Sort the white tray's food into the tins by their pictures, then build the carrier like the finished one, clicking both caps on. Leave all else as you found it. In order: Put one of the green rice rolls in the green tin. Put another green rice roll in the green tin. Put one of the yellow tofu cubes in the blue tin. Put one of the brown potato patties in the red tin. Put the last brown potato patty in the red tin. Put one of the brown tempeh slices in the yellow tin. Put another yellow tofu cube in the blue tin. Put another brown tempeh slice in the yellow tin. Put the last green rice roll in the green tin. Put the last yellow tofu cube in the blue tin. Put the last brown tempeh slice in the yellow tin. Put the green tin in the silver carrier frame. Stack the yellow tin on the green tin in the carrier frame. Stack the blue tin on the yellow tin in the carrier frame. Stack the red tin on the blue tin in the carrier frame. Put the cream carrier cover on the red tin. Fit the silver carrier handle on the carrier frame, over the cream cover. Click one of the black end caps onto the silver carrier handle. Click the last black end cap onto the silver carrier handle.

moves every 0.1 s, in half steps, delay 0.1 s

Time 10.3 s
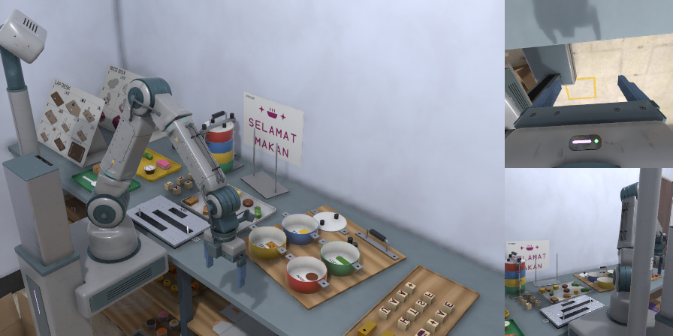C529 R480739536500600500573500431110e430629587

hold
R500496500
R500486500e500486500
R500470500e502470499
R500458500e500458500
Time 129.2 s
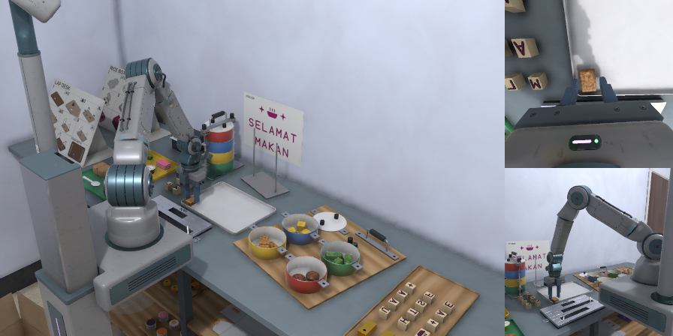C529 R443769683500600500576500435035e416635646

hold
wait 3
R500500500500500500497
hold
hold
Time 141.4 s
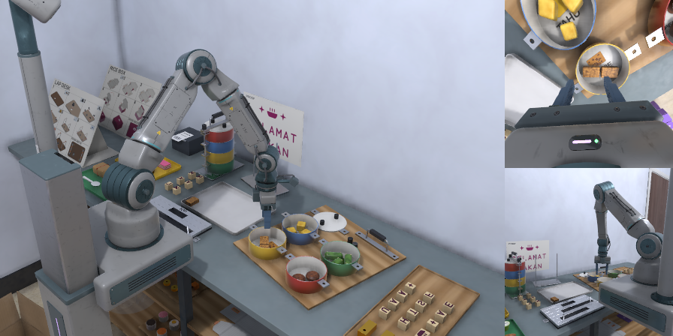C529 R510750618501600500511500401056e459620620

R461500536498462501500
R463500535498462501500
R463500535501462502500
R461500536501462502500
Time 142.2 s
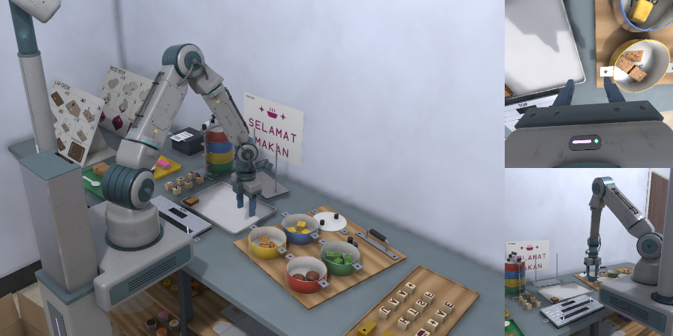C529 R492750635500600500565500424056e449616622

R463500535500462500500
R463500535500462500500
R461500536500464500500
R463498535500464500500e478500510
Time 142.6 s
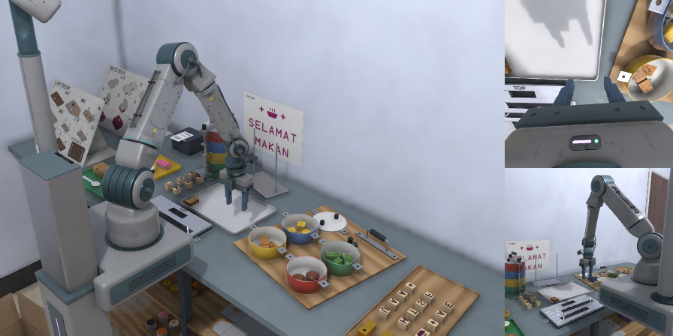C529 R485750642500600500582500443056e446615623

R464498537501462502500e478500510
R463500535501462502500e482500508
R463500535500464500500e484500508
R461500536500464500500e481500507
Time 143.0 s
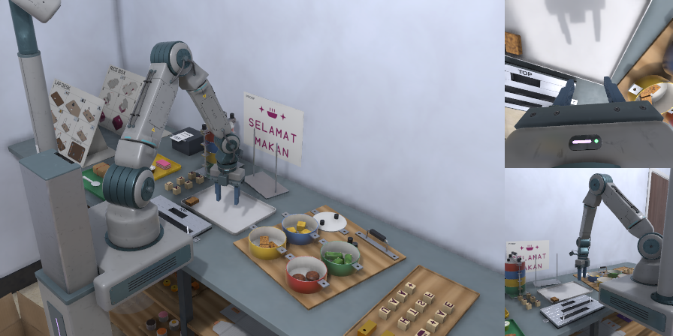C529 R477750649500600500595500468056e441615625

R462500537500462500500
R463500535500462500500
R463500535500462500500
R463500535500462500500
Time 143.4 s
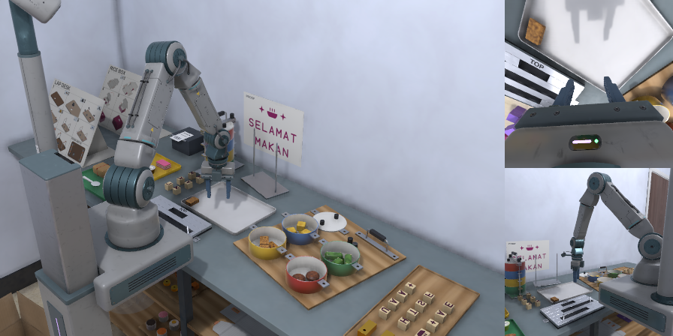C529 R469750657500600500600500496056e437615627

R461500536500464500500
R463502535500464500500
R463504535500462500500
R463504535500462500500
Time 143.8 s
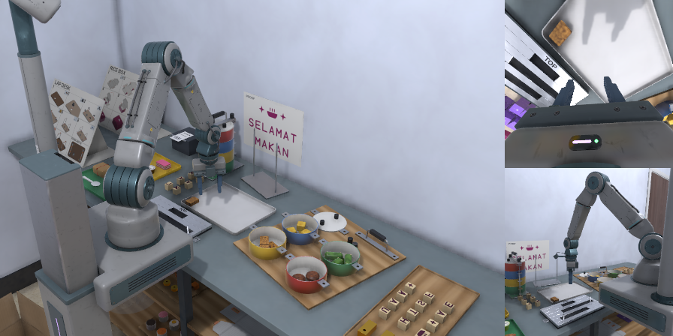C529 R461750665500600499597500524056e434616629

R463504535501464502500
R463506535501464502500
R463508535500462500500
R463512535500462500500
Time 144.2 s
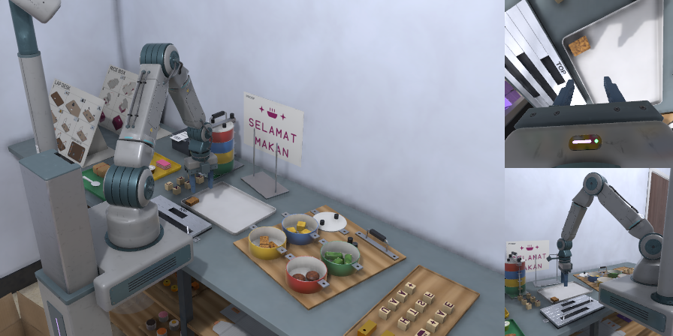C529 R453752673499600499586501550056e432618631

R460520536500464500500
R460528538502470499500
R468534530502480499500
R481536520500490500500
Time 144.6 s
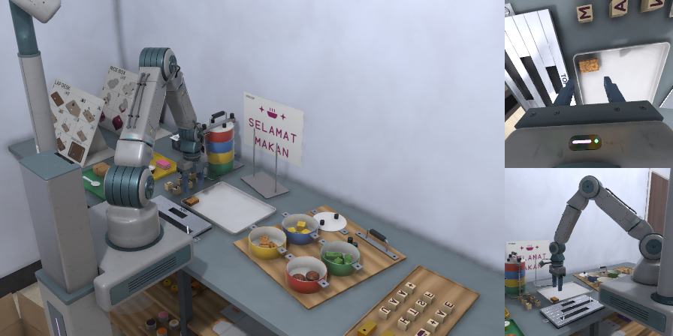C529 R445756681500600500571500570056e429622636

R493524508
hold
hold
hold
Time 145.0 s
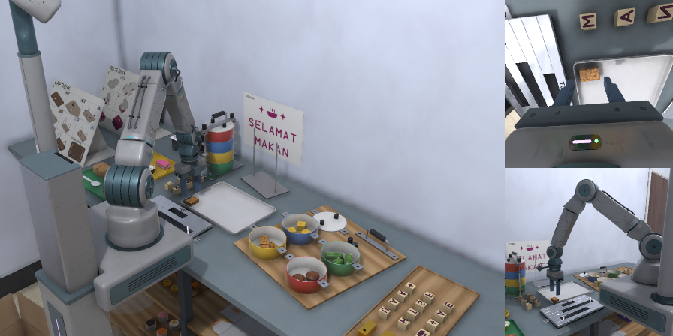C529 R443761682500600499569500572056e428627639

R500500500
hold
hold
R501518502500494500500
R502534504500490500500
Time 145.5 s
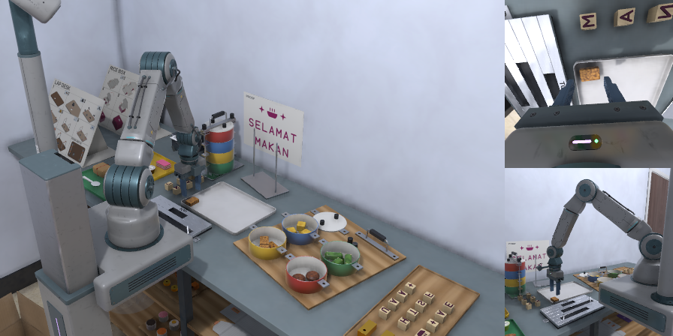C529 R443761682500600500569500572056e428626639

R502542504500492500500e504530522
R501538502e500528520
R500524500
hold
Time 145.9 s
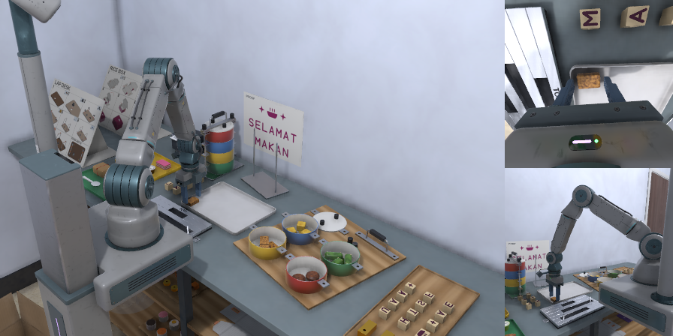C529 R443769683500600499566500575056e429632643

R500500500
hold
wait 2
R500500500500500500490
hold
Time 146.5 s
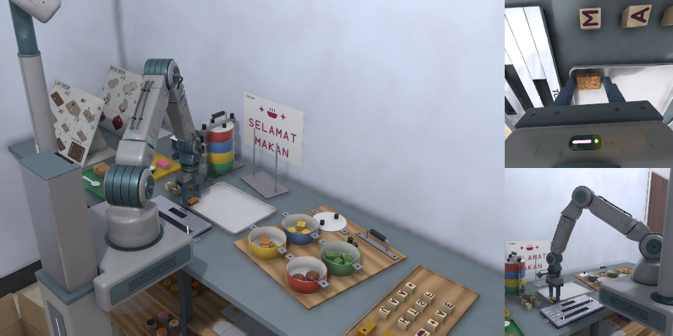C529 R443770683500600500566500575056e430633644

hold
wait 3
R502500499500500500497
hold
hold
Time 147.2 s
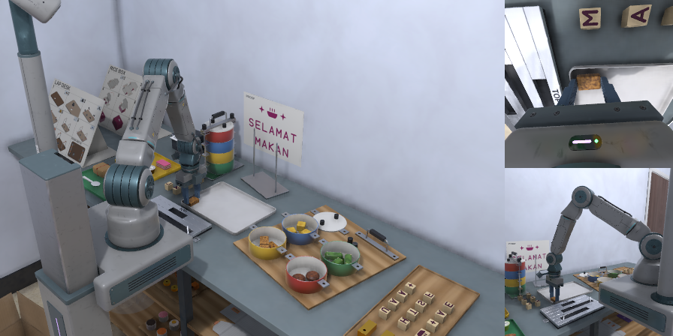C529 R443770683500600500566500575045e430633644

hold
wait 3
R500474500
R501448497500502500500
R510428489500510500500
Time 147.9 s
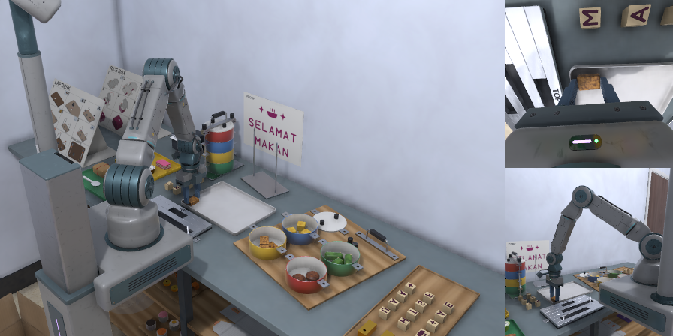C529 R443768683500600500566500575044e429632643

R521426479500520500500
R530440470501528502500
R533462467500534500500
R535476466500536500500
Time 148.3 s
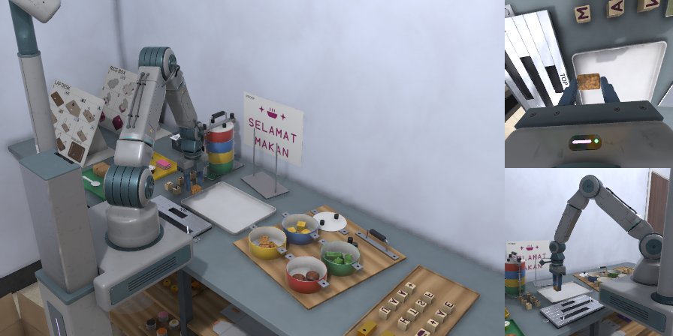C529 R447753679500600500575500566044e429621634

R535482466500536500500
R539486464500538500500
R537490465498538501500
R537494465498536501500
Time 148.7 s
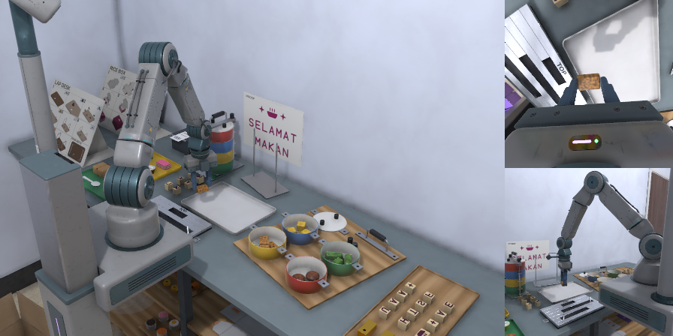C529 R455749671500600500590500543044e431616630

R536496463500536500500e507492490
R538496463500536500500
R536496463500536500500
R539498464500538500500
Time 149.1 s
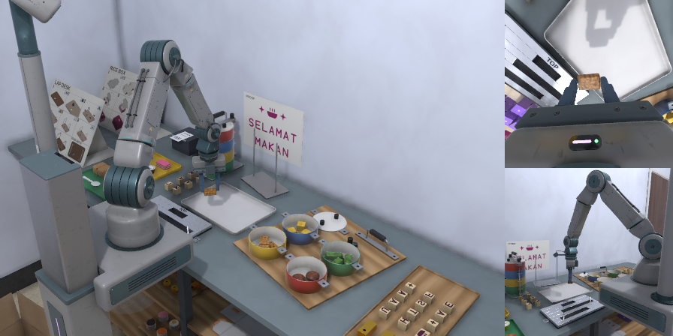C529 R463748664500600500599500516044e433615627

R539498464500538500500
R539500464500536500500
R539500464500536500500
R538500463500536500500
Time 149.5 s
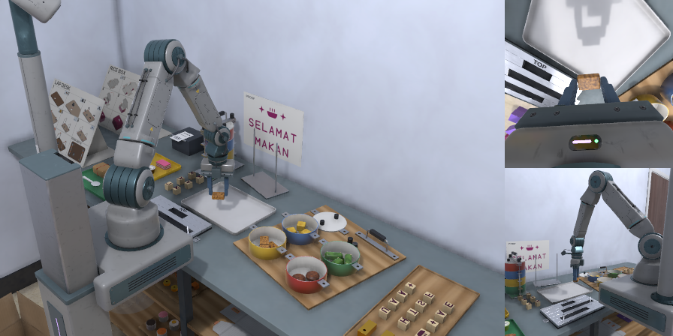C529 R472748655500600500599500485044e438614624

R536500463500536500500
R536500463500536500500
R539500464500536500500
R539500464500536500500
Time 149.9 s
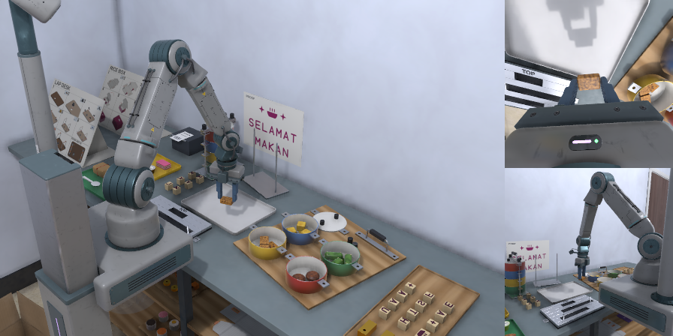C529 R479748648500600501592501462044e441613623

R538500463498538501500
R536500463498538501500e509504500
R537500465499536498500e511504499
R537500465500536500500e514504498
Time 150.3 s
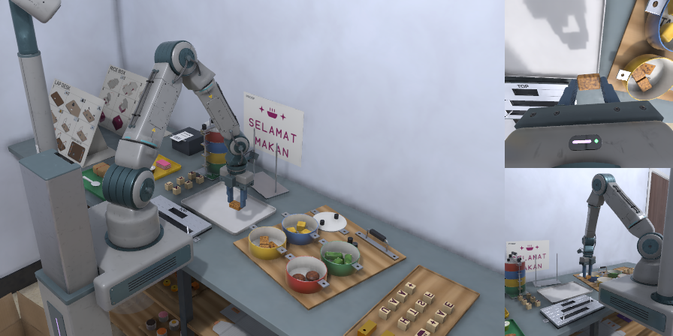C529 R487748640499600500578500437044e445614622

R538500463500536500500
R538500463500536500500
R537498465500536500500
R539498464500536500500
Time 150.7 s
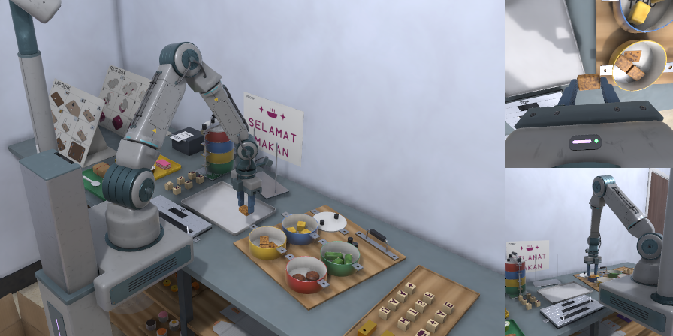C529 R495748632500600500558500419044e449615621

R539500464500536500500
R538502463500538500500
R536502463500538500500
R536502463500536500500
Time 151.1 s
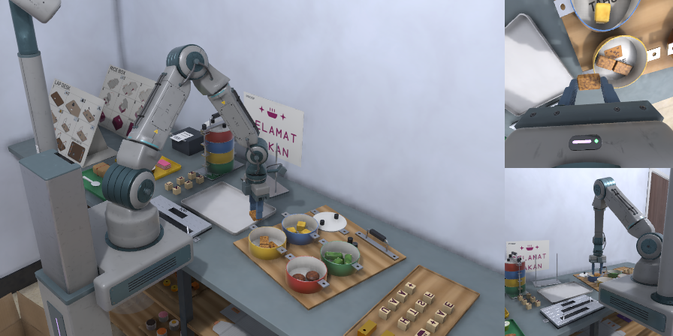C529 R503748624500600500533500406044e453617620

R539502464500534500500
R543506460500534500500
R546510457500530500500
R541516461499520498500
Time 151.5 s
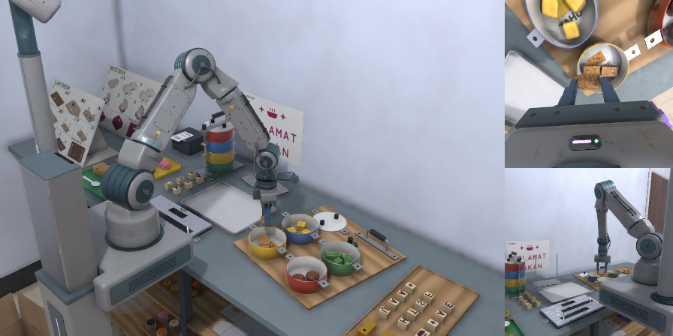C529 R512749616499600500507500400044e459619619

R530518470499510498500
R515512484500504500500
hold
hold
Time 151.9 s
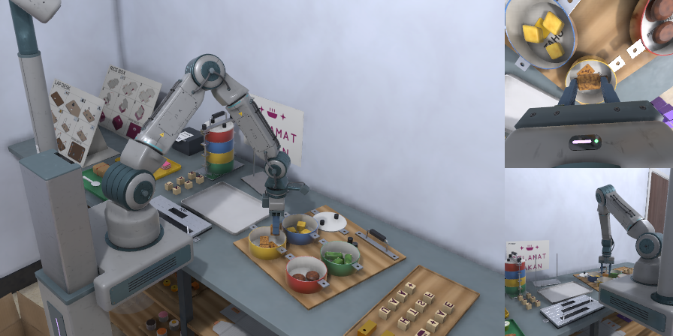C529 R518752610500600500497500400044e466623618

hold
hold
hold
hold
R498516496e506512508
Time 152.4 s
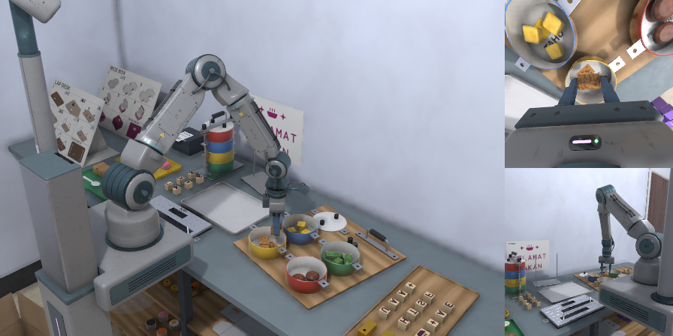C529 R518752610500600500497500400044e466623618

R497536495e518522509
R498552496
R501558497
R499550498
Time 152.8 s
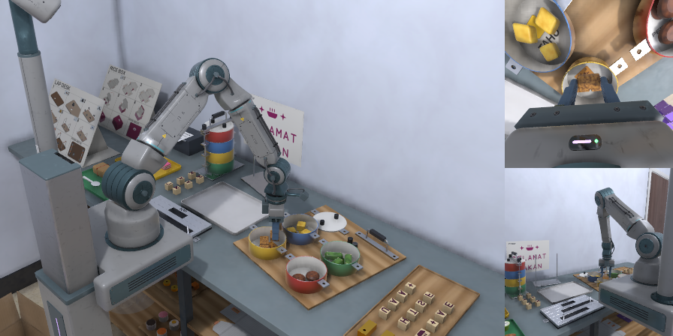C529 R518758609500600500497500400044e469627619

R500536500
R500518500
hold
hold
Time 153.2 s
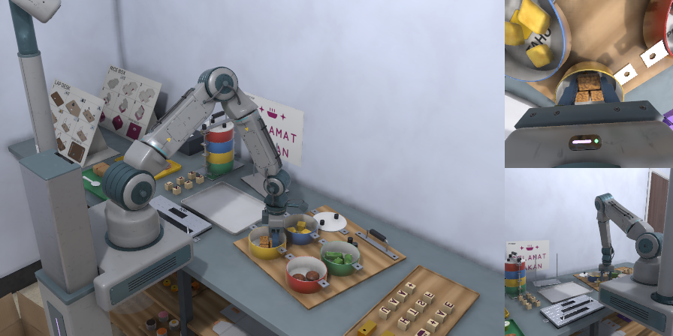C529 R518767609500600500497500400044e474632619

hold
R500500500500500500505
hold
hold
hold
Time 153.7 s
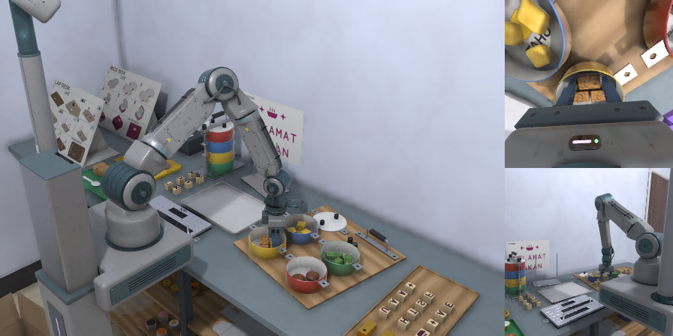C529 R518767609500600500497500400049e474632619

R500486500
R500464500
R506442499500502500500
R516426497500506500500
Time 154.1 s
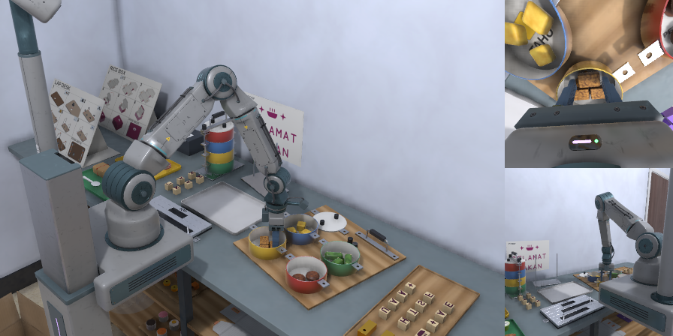C529 R518763609500600500497500400049e472630619

R534430493500514500500
R557452489500526500500
R572472489498532501500
R577484486498534501500
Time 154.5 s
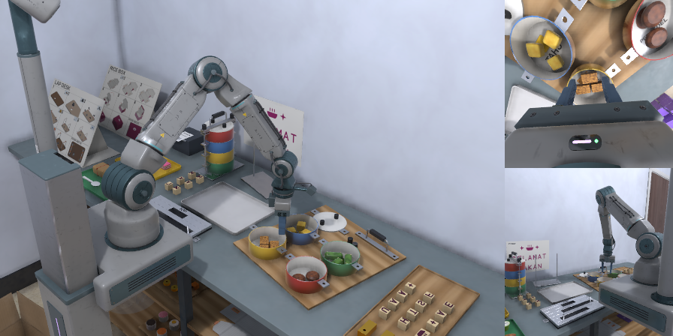C529 R527749607500600500482500402049e469627619

R577490486500534500500e533542509
R577496486502536499500
R578498488502536499500
R577500486500534500500
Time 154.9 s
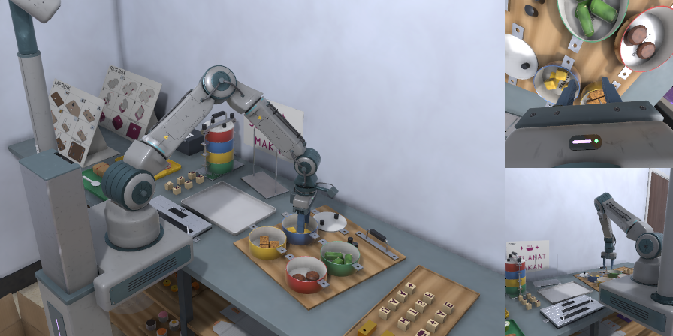C529 R542747605500600500460500408049e475634620

R577500486499534498500
R576502487499534498500
R576502487500534500500
R577502486502534499500
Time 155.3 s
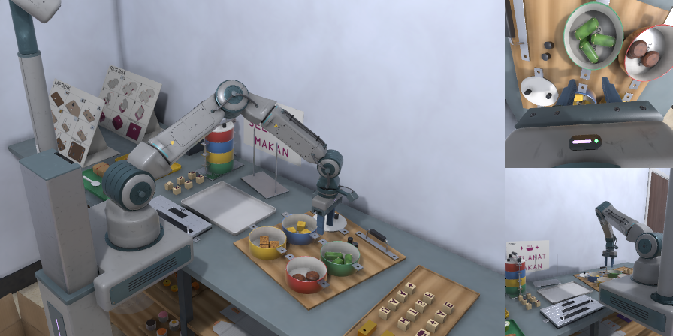C529 R561747602500600499435499424049e487647616

R577506486502532499500
R576508487500528500500
R559516490499520498500
R537526494
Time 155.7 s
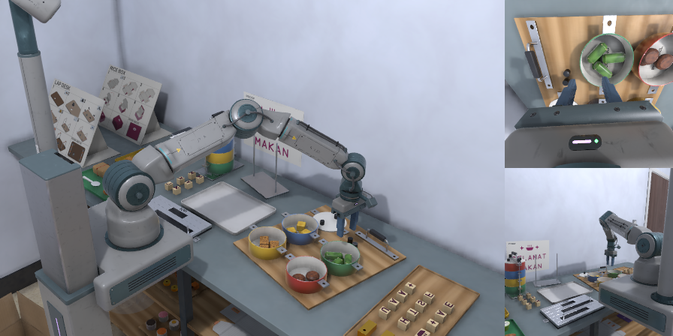C529 R576748599499600500421499439049e495657610

R514524498502502499500
R504512500
hold
hold
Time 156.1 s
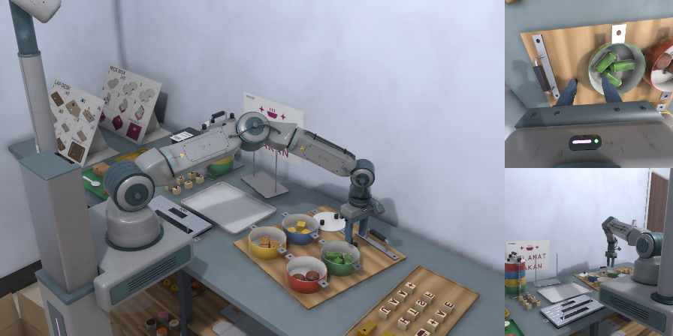C529 R581753598500600500418500443049e499664607

hold
hold
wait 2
R498522496500500500467
R497546495499502498500e505528506
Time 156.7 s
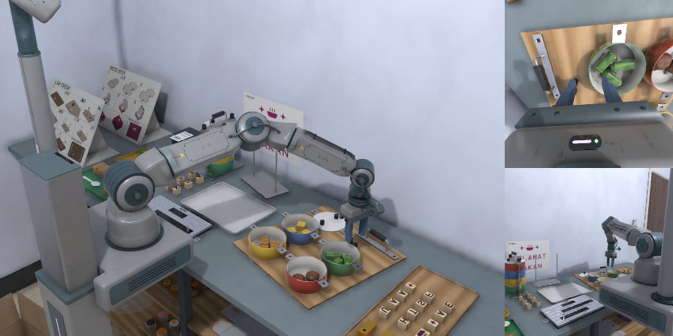C529 R581753598500600500418500442049e498664607

R500554496
R500544500
R500526500500500500500
hold
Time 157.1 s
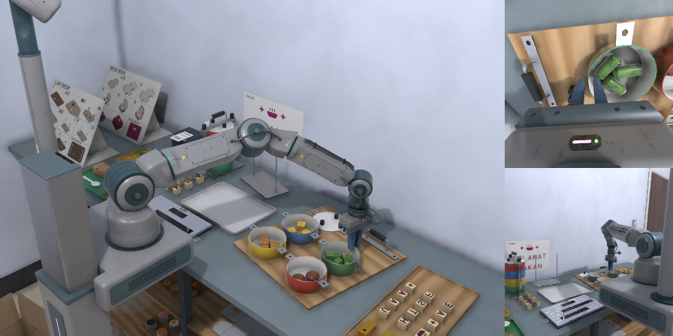C529 R581762597500600500418500443016e499669608

hold
hold
R500498500500500500484
hold
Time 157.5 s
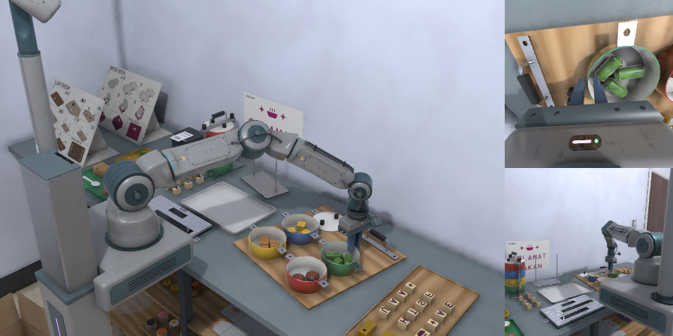C529 R580764597500600500418500443016e500670607

hold
hold
R500486500
R500464500
R500436500
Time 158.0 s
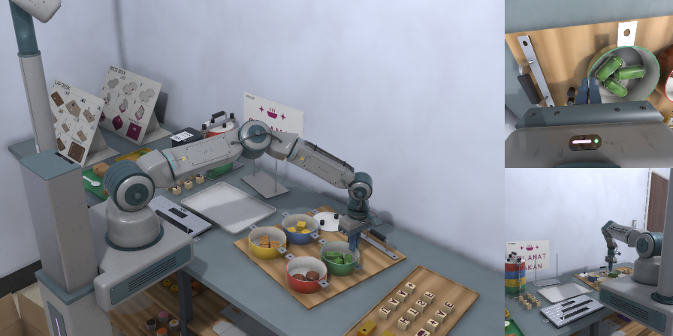C529 R580763597500600500418500443002e500670607

R497414499
R496400502498492501500
R493396508498480501500
R489406514499472503500e478452506
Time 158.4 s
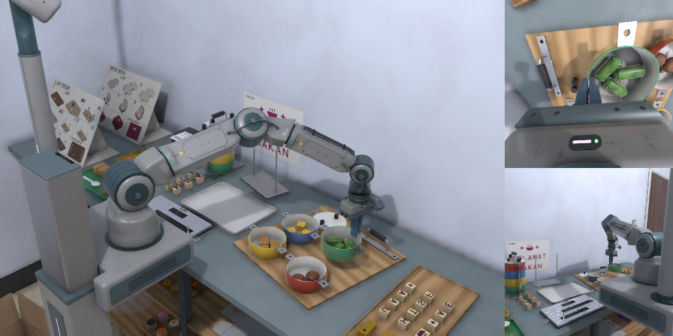C529 R580746597501600500419501441002e497659608

R486420518501466502500
R485434520500462500500
R484440523500462500500
R479444525498462501500
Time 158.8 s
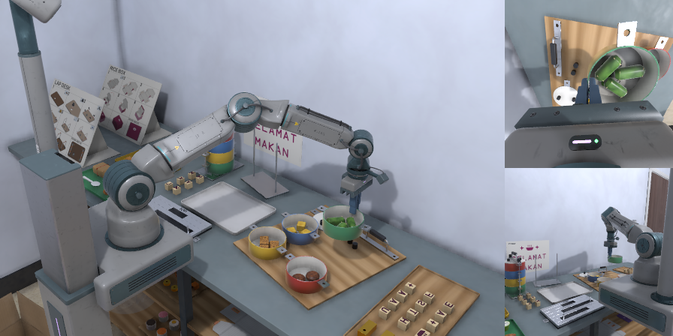C529 R577727602501600500439501421002e491646609

R477448531498462501500
R475452536498462501500
R473456537499462503500
R471460538501462502500
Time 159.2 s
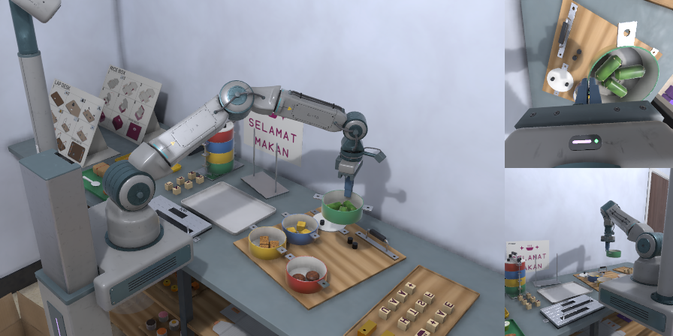C529 R573717608501600500461500408002e486640611

R470462540500462500500
R467466544498462501500
R465470547498464501500e467478520
R465474547500464500500
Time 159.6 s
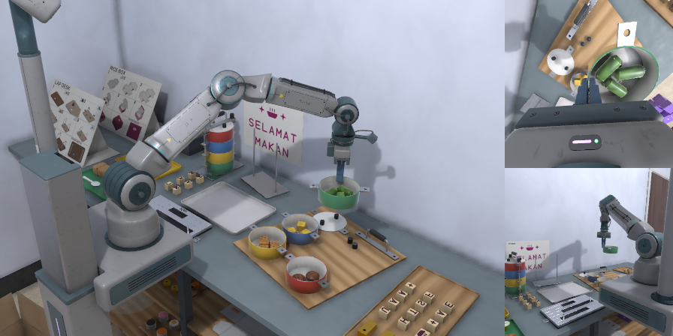C529 R567709617500600500489500401002e480633613

R465478547500462500500
R465480547498462501500
R466482549498462501500
R464484550500462500500
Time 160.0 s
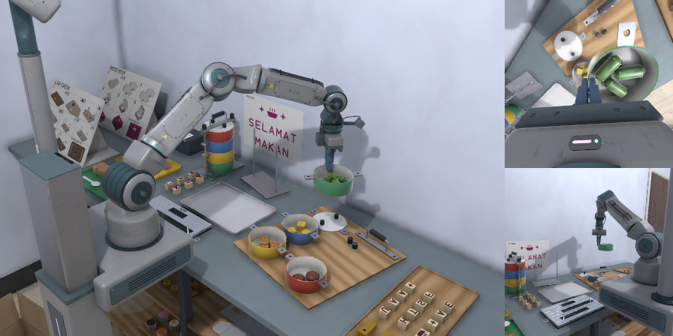C529 R559704627500600500517500401002e473628616

R463486548500462500500
R462488551498462501500
R464492550498462501500
R463494553500462500500
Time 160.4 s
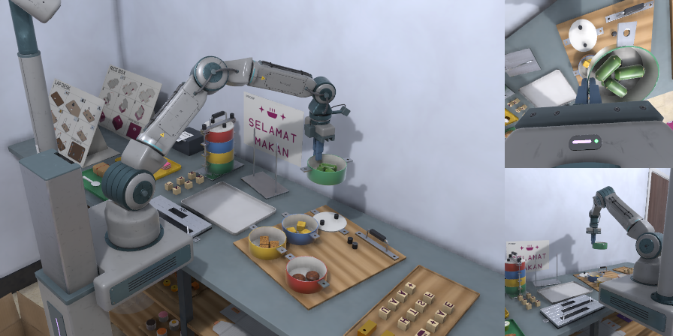C529 R551702638500600500545500411002e467625618

R464494550500464500500e474492514
R464496550500464500500e475496516
R464496550499462498500
R462496551499462498500
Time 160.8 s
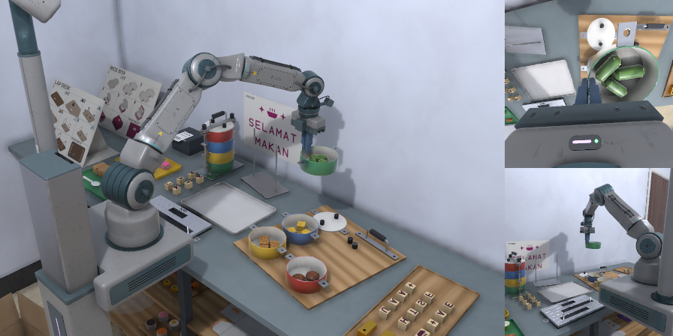C529 R543701649500600500568500427002e462623621

R462496551500462500500
R464500550500462500500
R463500553500462500500
R462498551499462498500
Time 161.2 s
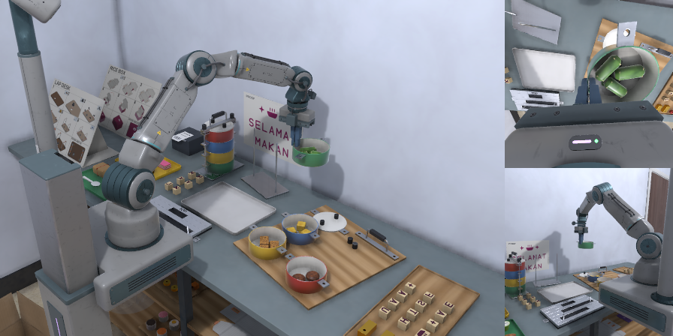C529 R535701660500600500586500449002e458622623

R462498551499462498500
R464498550500462500500
R464498550500462500500
R463500553500462500500
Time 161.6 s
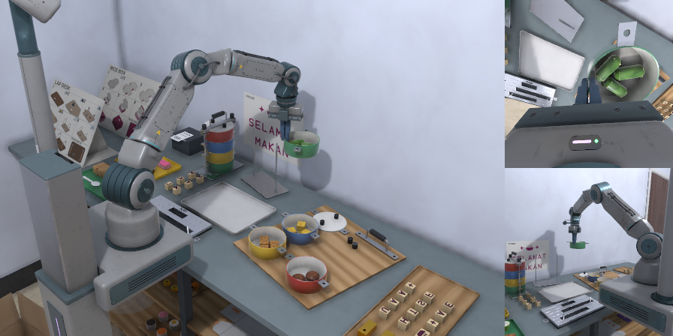C529 R527700672500600500597500476002e455622625

R463500553500464500500
R464500550500464500500e487512519
R464498550499462498500
R462498551499462498500
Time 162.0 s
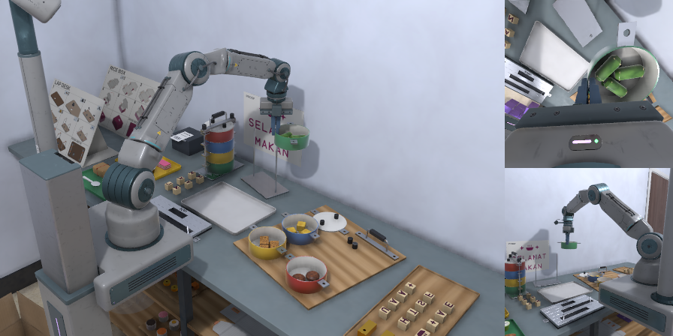C529 R519701683500600500600500504002e453624628

R462498551500462500500
R463500553502462499500
R460502556502462499500
R467502544500472500500
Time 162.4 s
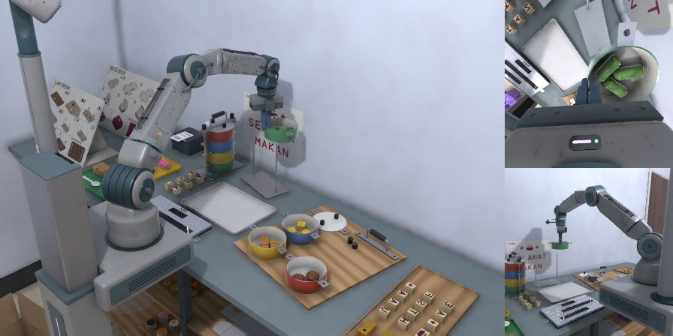C529 R511701694500600500594500533002e451627632

R485502520500486500500
R497498504
hold
hold
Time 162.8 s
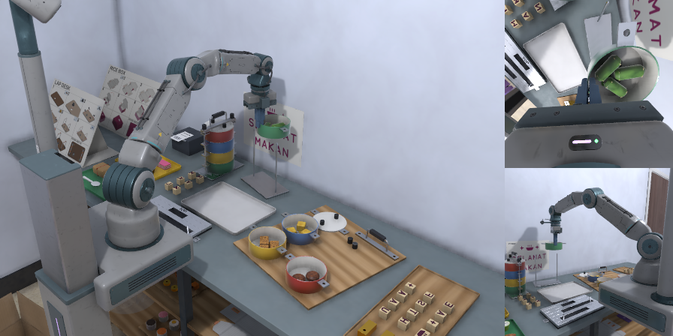C529 R507701700500600500589500546002e450629634

R480506529501492497500
R463514553501482497500
R461522554500484500500
R476522533
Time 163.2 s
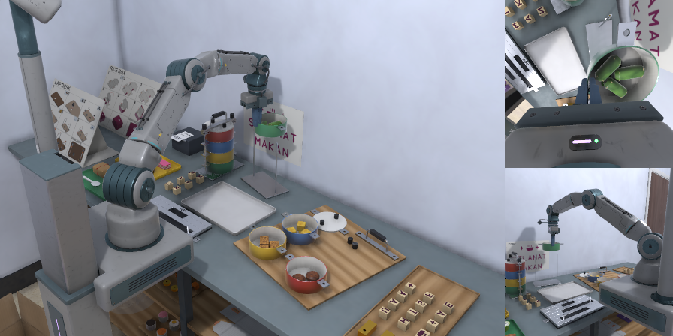C529 R502703707500600500585500553002e449634638

R491512513
R497502504
hold
hold
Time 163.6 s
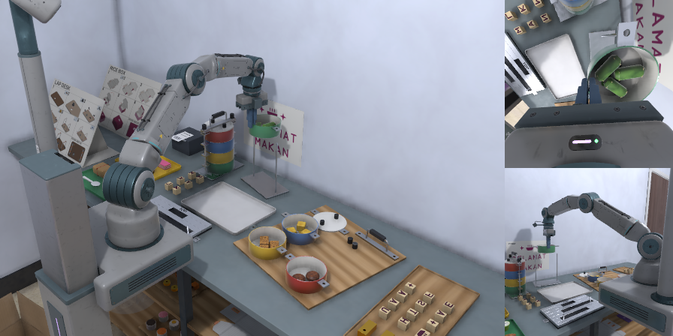C529 R499706710500600500584500553002e449635639

hold
hold
hold
R504518498
R505540497
